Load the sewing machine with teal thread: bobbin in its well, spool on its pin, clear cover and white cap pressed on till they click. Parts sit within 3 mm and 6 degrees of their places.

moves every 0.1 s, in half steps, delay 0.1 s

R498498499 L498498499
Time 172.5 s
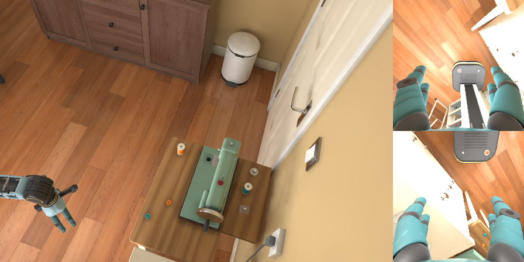C559 R433773256500600500444500583112t519434631i519566631m481566631r481434631e429715180 L403782329500600500556500417112t519566631i519434631m481434631r481566631e326731332

B501501500
B504504500
B509508500
R498500503 B514511500
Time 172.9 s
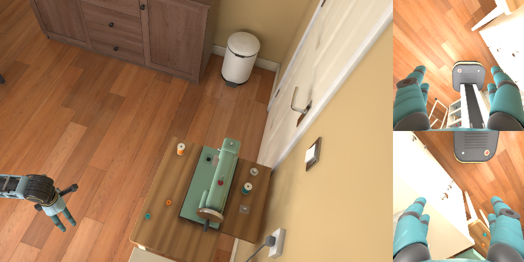C559 R433773258500600500444500583112t519434631i519566631m481566631r481434631e430715183 L404782331500600500556500417112t519566631i519434631m481434631r481566631e327731335

B518515500
B522519500
B526522500
B529525500
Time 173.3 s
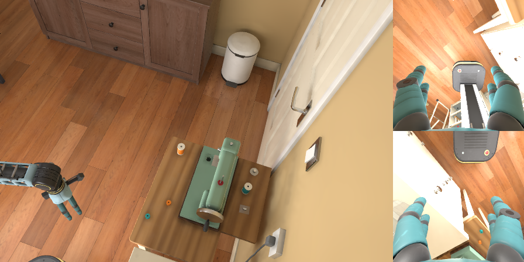C559 R437773271500600500444500583112t519434631i519566631m481566631r481434631e434715195 L407782343500600500556500417112t519566631i519434631m481434631r481566631e331731347

L497500501 B533528500
B537531500
B540534500
B543537499
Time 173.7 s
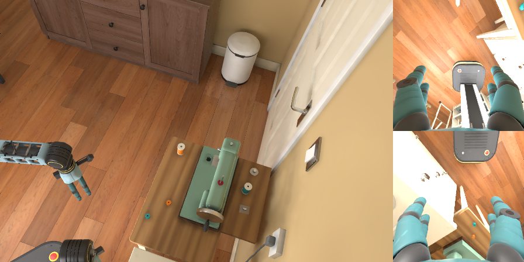C559 R443773291500600500444500583112t519434631i519566631m481566631r481434631e439715215 L413782363500600500556500417112t519566631i519434631m481434631r481566631e336731367

B546539499
B548541500
B550543500
B551544500
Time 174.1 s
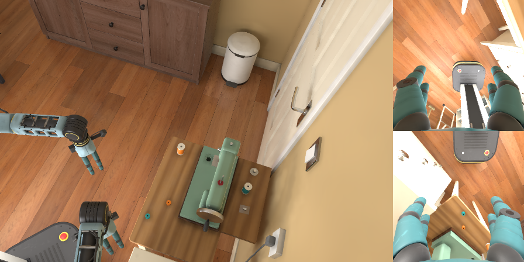C559 R450773317500600500444500583112t519434631i519566631m481566631r481434631e446715241 L420782390500600500556500417112t519566631i519434631m481434631r481566631e344731394

B553545500
B554546500
B555547500
B555548500
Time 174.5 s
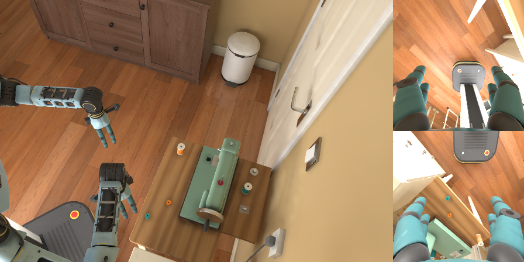C559 R458773348500600500444500583112t519434631i519566631m481566631r481434631e455715271 L429782420500600500556500417112t519566631i519434631m481434631r481566631e352731424

B555548500
B555547499
B554546499
B553545500
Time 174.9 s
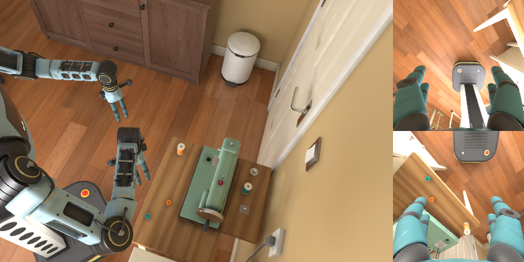C559 R467773379500600500444500583112t519434631i519566631m481566631r481434631e463715302 L437782451500600500556500417112t519566631i519434631m481434631r481566631e361731455

B552544500
B550542500
B547540500
B545539500
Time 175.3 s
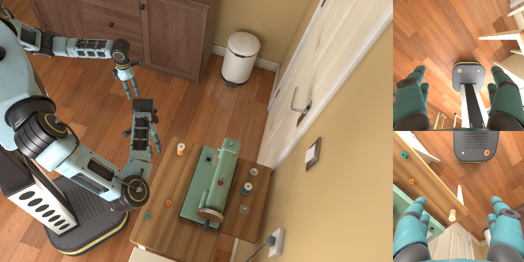C559 R475773407500600500444500583112t519434631i519566631m481566631r481434631e471715330 L445782479500600500556500417112t519566631i519434631m481434631r481566631e369731482

B543537500
B540534500
B536531500
B533528500
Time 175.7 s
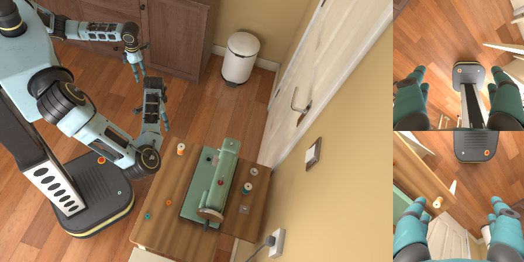C559 R481773429500600500444500583112t519434631i519566631m481566631r481434631e478715353 L452782502500600500556500417112t519566631i519434631m481434631r481566631e375731505

B529524500
B525521499
B521518499
B517515500
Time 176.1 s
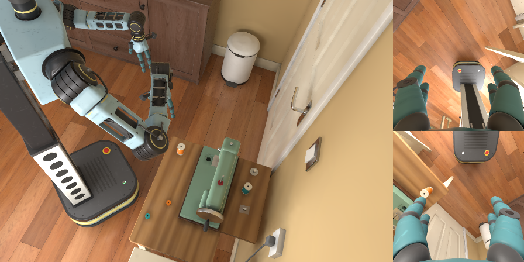C559 R485773443500600500444500583112t519434631i519566631m481566631r481434631e482715367 L456782516500600500555500417112t519566631i519434631m481434631r481566631e379731520

B513511500
B508507500
B504503500
B504501500
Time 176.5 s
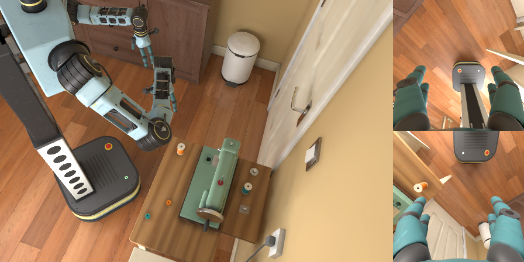C559 R487773449500600500444500583112t519434631i519566631m481566631r481434631e483715372 L457782521500600500555500417112t519566631i519434631m481434631r481566631e381731525

B509500500
B517500500
B526500500
B534500500
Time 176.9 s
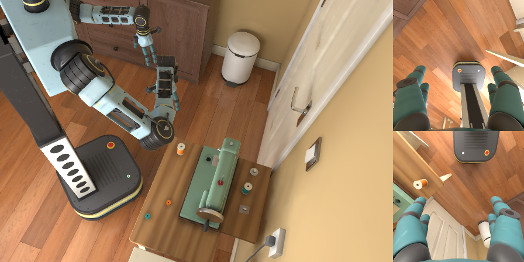C559 R492773452500600500444500583112t519434631i519566631m481566631r481434631e489715376 L463782524500600500555500417112t519566631i519434631m481434631r481566631e387731529

B541500500
B546501500
B550501500
B552500500
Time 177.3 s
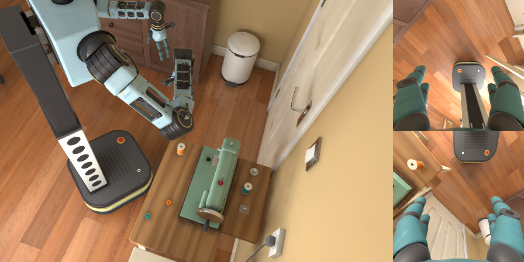C559 R509773463500600500444500583112t519434631i519566631m481566631r481434631e505715387 L480782536500600500555500417112t519566631i519434631m481434631r481566631e403731540

B554500500
B554500499
B553500499
B551501500
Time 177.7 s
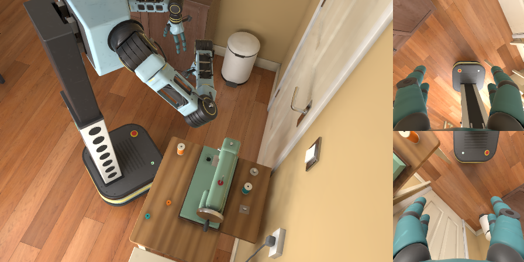C559 R529773477500600500445500583112t519434631i519566631m481566631r481434631e525715400 L500782549500600500555500417112t519566631i519434631m481434631r481566631e423731553

B547501500
B542500500
B535500500
B528500500
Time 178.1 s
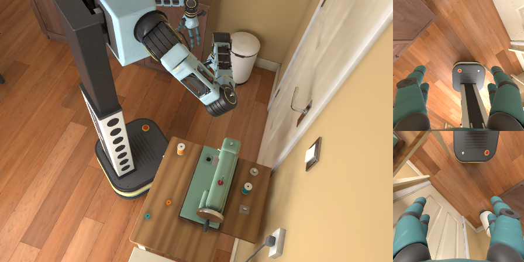C559 R545774487500600500444500583112t519434631i519566631m481566631r481434631e540715411 L515782560500600500555500417112t519566631i519434631m481434631r481566631e438731564

B520500500
B512500500
hold
hold
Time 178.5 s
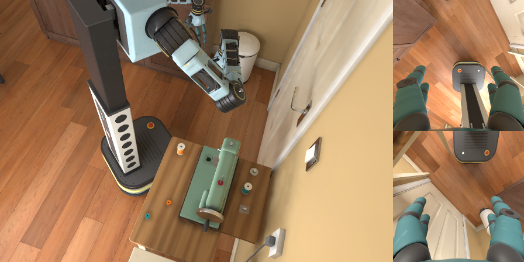C559 R549773490500600500444500583112t519434631i519566631m481566631r481434631e545715414 L520782563500600500555500417112t519566631i519434631m481434631r481566631e443731567

hold
R500506500e501508503 L500506500e504506500
R502522501e501522503 L502522501e504520500
R502540501e501538503 L502540501e503538499
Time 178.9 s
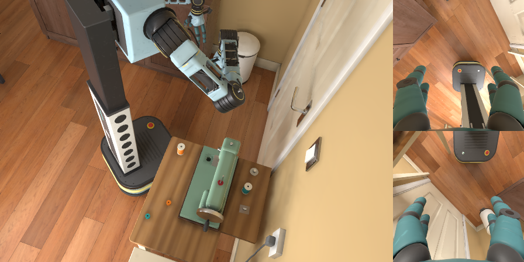C559 R549775490500600500444500583112t519434631i519566631m481566631r481434631e545716414 L520784563500600500555500417112t519566631i519434631m481434631r481566631e444732567

R498554499e499550502 L498554499e501550498
R497558498e499556502 L496558500e501554498
R496556500e499556502 L496556500e501554498
R497544501e502552501 L497544501e502552501
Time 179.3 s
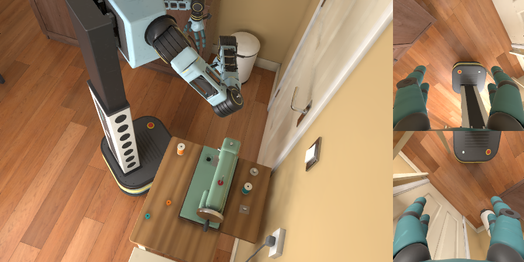C559 R549784490500600500444500583112t519434631i519566631m481566631r481434631e545725414 L520793563500600500555500417112t519566631i519434631m481434631r481566631e443741566

hold
hold
hold
hold
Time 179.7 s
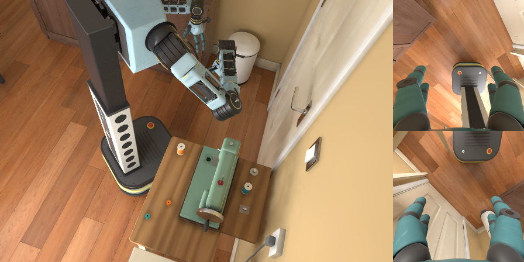C559 R549787490500600500444500583112t519434631i519566631m481566631r481434631e545729414 L520796563500600500555500417112t519566631i519434631m481434631r481566631e443745567

R493506481501506498500t500506500i500494500m500494500r500506500
R489514465502512497500t500512500i500488500m500488500r500512500
R482526439503520495500t500511500
R477534417504528493500t500511500i500489500m500489500r500511500
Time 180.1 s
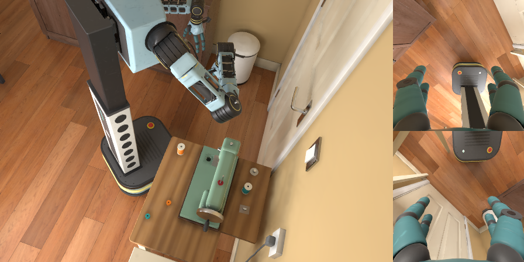C559 R548790485501600501450500586095t519445631i519556632m481556632r481444632e544728409 L520796563500600500555500417112t519566631i519434631m481434631r481566631e443745567

R470542398504534490500t500511500i500489500m500489500r500511500
R467544387505540489500t500511500i500489500m500489500r500511500
R464544380503540488500t500511500i500489500m500489500r500511500 L498500499
R465542376502540489500t500511500i500490500m500490500r500510500
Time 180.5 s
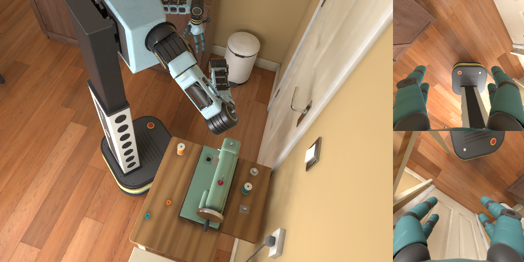C559 R543797467508600503470500595070t519458631i519544632m481544632r481456632e538720392 L520796563500600500555500417112t519566631i519434631m481434631r481566631e443745567

R465536376502540489500t500511500i500489500m500489500r500511500
R464530373502540489500t500512500i500489500m500489500r500511500
R462524372500538488500t500511499i500489499m500489499r500511499
R460520373500538488500t500506499i500489499m500489499r500511499
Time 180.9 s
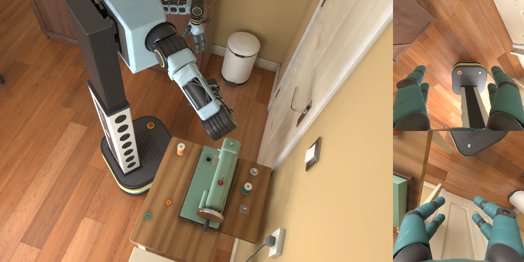C559 R538803445515599501493500600043t519472631i519532631m481532631r481468631e535706382 L520796563500600500555500417112t519566631i519434631m481434631r481566631e444745567

R457514373499538487500t500504500i500494500m500494500r500506500
R453510376498538489500t500500501i500499500m500499500r500501500
R449506375498536489500t500506499i500493498m500493498r500507498
R445504378497536486500t500501500i500499500m500499500r500501500
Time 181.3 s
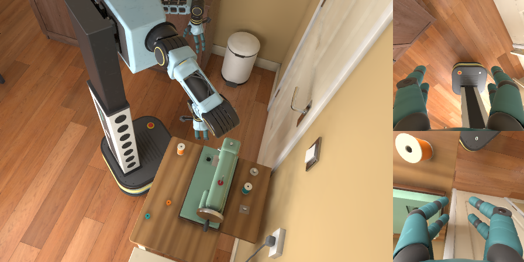C559 R531805423522597497515500599033t519476631i519525631m481525631r481475631e534693378 L520796563500600500555500417112t519566631i519434631m481434631r481566631e444745567

R439502379497534486500i500499500m500499500r500501500
R437502382496534488500
R434502383496534488500
R432502384494536487500
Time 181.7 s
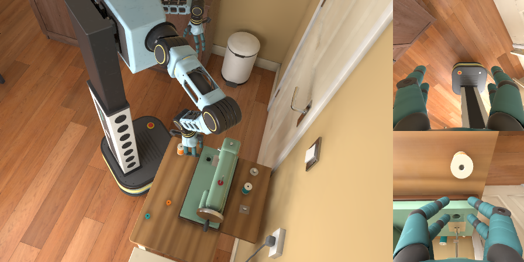C559 R521806402528595490535500594031t519476631i519524631m481524631r481476631e534689378 L520796563500600500555500417112t519566631i519434631m481434631r481566631e444745567

R428504386493536489500
R427506388493536489500
R426506389492534490500
R426506389492534490500
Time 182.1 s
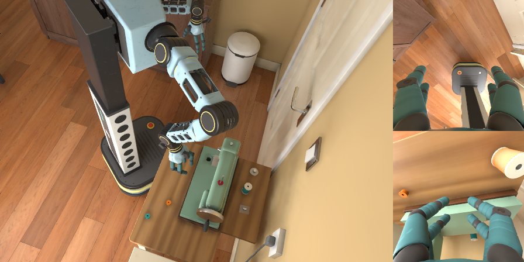C559 R510807382532593480554500584031t519476631i519524631m481524631r481476631e531693376 L520796563500600500555500417112t519566631i519434631m481434631r481566631e444745567

R425506391492534490500
R423506390493534493500
R423506390493534493500
R423506390491534492500
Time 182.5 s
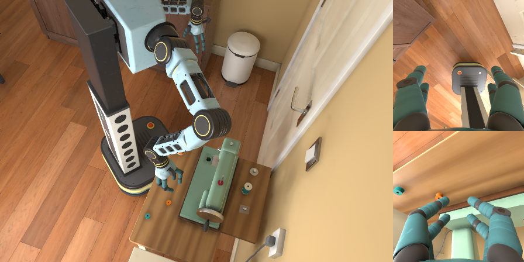C559 R497808363531590471569499572031t519476631i519524631m481524631r481476631e526698374 L520796563500600500555500417112t519566631i519434631m481434631r481566631e444745567

R423508393488534493500
R425510394488534493500
R432516402489532495500
R440520415490528496500
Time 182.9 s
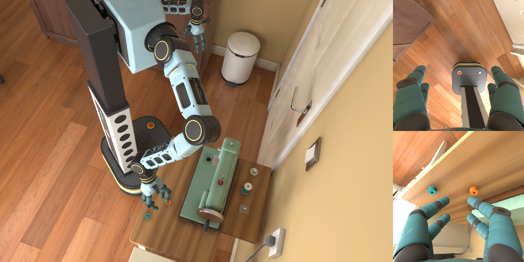C559 R485810344529587460582499557031t519476631i519524631m481524631r481476631e519705373 L520796563500600500555500417112t519566631i519434631m481434631r481566631e444745567

R453522435492522497500
R467518455494516498500
R480512476496510500500
hold
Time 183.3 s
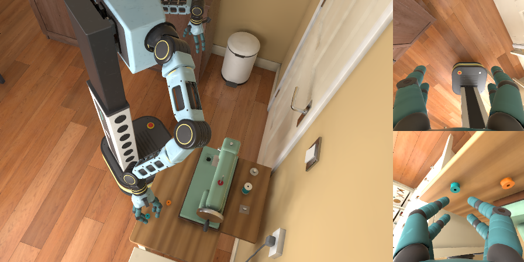C559 R479813334526585454587500549031t519476631i519524631m481524631r481476631e514710372 L520796563500600500555500417112t519566631i519434631m481434631r481566631e444745567

hold
R499500502498502499500
hold
hold
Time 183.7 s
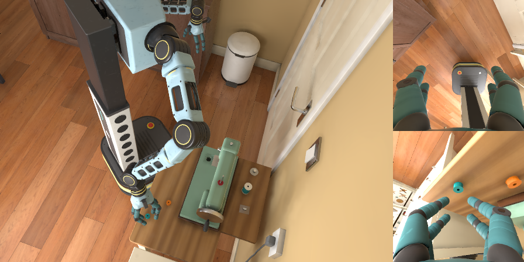C559 R478814334525585453588500547031t519476631i519524631m481524631r481476631e513710372 L520796563500600500555500417112t519566631i519434631m481434631r481566631e444745567

R497498501500500500500
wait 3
R500500500
R499502502
R499510502
R498518503
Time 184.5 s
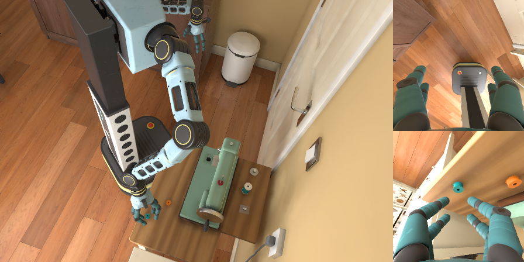C559 R478814334525585453588500547031t519476631i519524631m481524631r481476631e513710373 L520796563500600500555500417112t519566631i519434631m481434631r481566631e444745567

R499524502e494520506
R499526502
R499526502
R496520502
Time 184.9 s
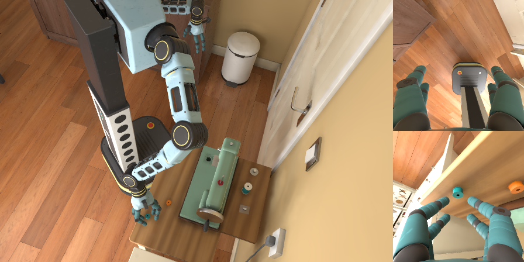C559 R478818334525585453588500547031t519476631i519524631m481524631r481476631e512714373 L520796563500600500555500417112t519566631i519434631m481434631r481566631e444745567

R497512501
hold
hold
Rt500499500
